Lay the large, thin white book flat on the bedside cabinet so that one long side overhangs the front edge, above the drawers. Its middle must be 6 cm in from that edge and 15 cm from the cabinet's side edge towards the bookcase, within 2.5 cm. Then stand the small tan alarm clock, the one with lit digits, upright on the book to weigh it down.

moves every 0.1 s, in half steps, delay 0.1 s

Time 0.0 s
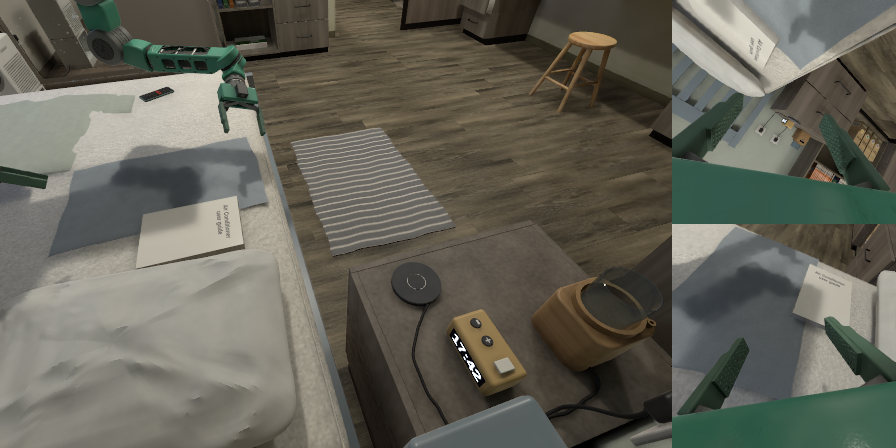C547 R318626405571561535565461435104e248589474 L429631468524553418580537548104e320587528

hold
B501503502
B504511506
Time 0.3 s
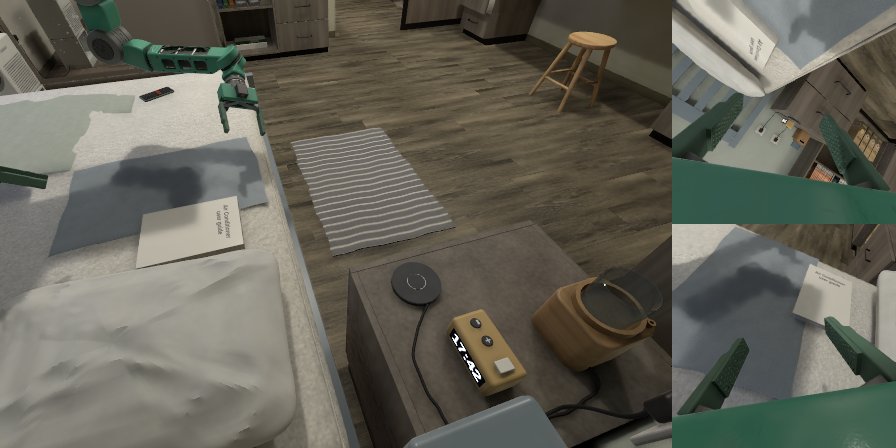C547 R318626405571561535565461435104e248589474 L429631468524553419580537548104e320587528

B508522513
B511533520
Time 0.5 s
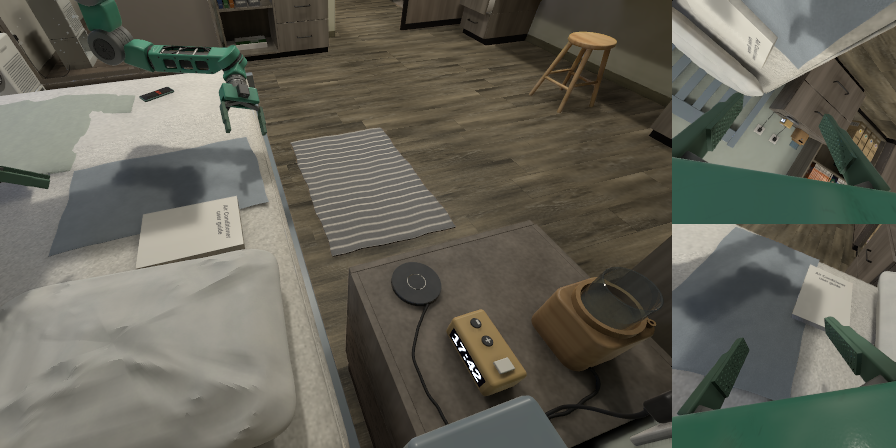C547 R323626405571561536566461436104e253589473 L433631470525553419579537549104e324587528

B514542525
B516550529
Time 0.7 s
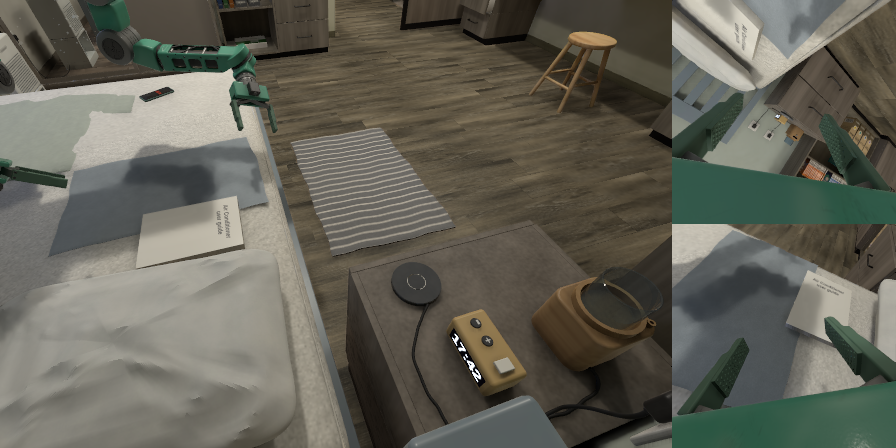C547 R337626405570561539568461439104e264589471 L445631475529553420577537552104e333587528

B518556533
B520561537
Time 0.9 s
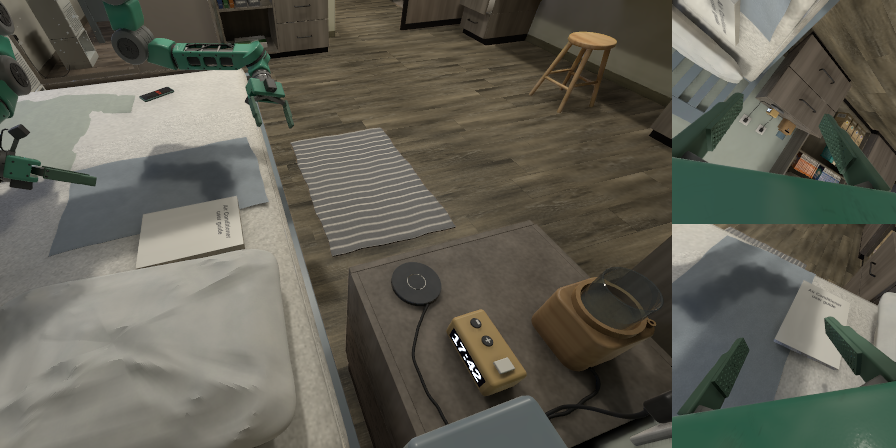C547 R354626407567561542571461442104e278589469 L458631482532553421574537556104e344587530

B521563538
B520563538
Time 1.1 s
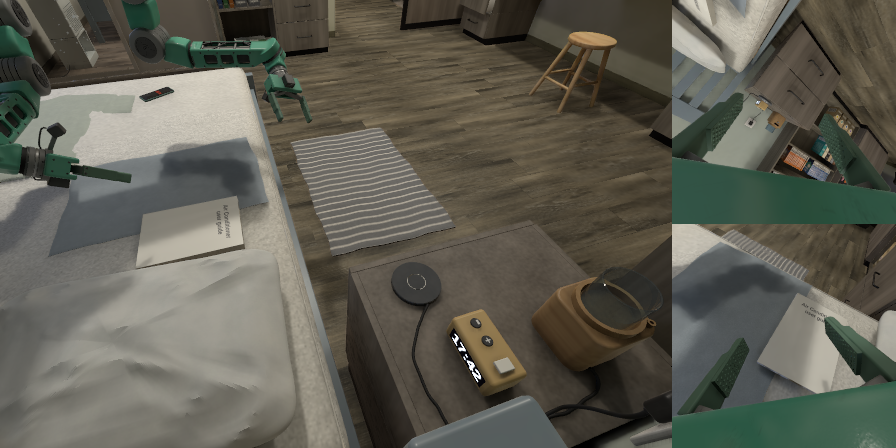C547 R375626410565561546575461446104e294589467 L475631491537553423571537560104e357587532

B520562537
B519558535
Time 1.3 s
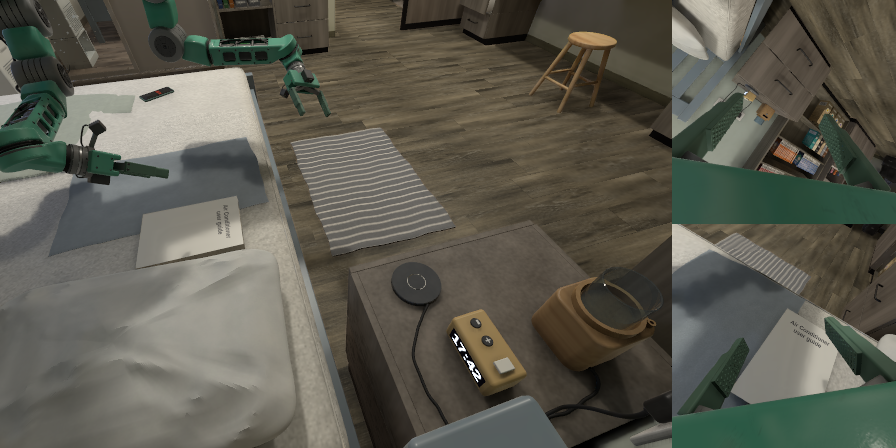C547 R395626414562561549577461451104e311589467 L490631500541553426568537564104e370587535

B517553532
B514545527
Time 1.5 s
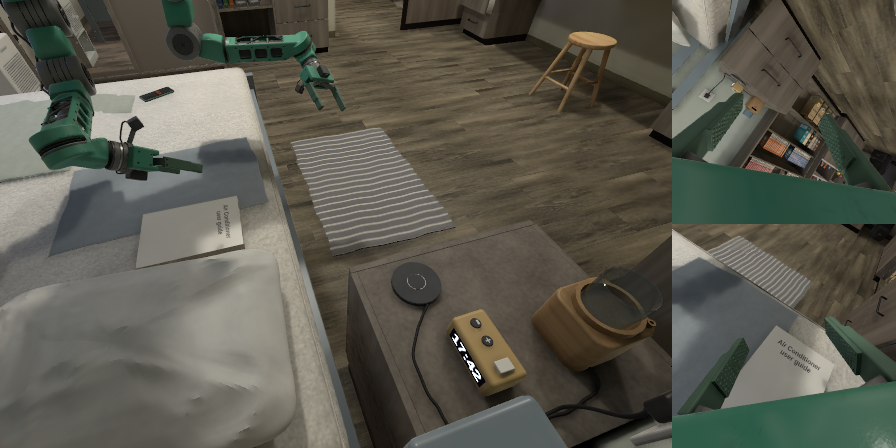C547 R412626419560561552580460454104e325589467 L502631509545552428565537567104e381587538

B512537522
B509527516
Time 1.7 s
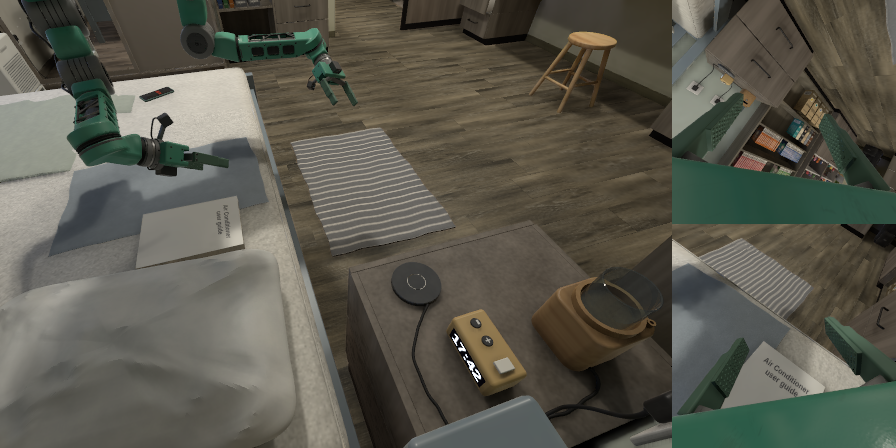C547 R424626423558561554581461457104e335589468 L511631516547553429562537569104e388587541

B506516509
hold
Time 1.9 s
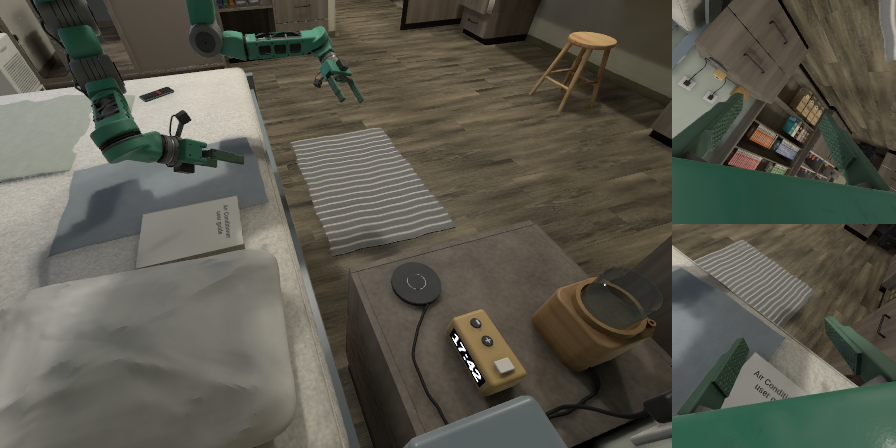C547 R430626425557561555582460459104e340589468 L515631520548553430561537570104e392587542

hold
hold
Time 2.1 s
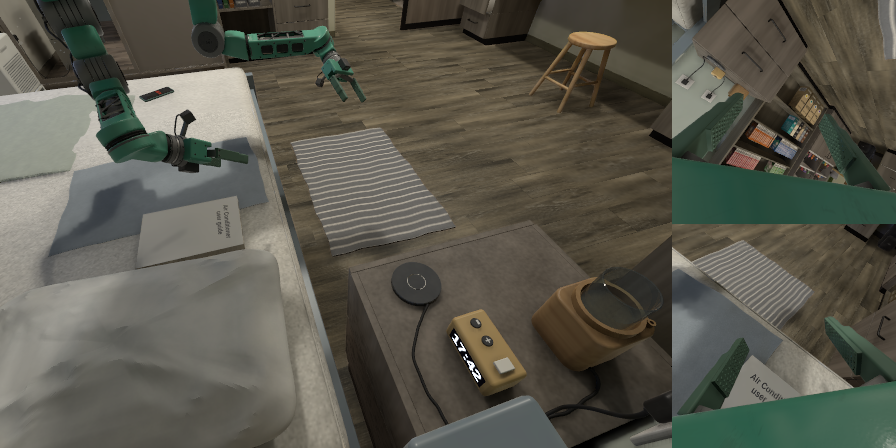C547 R429626424557561555582461459104e340589468 L515631519548553430561537570104e392587542

hold
hold
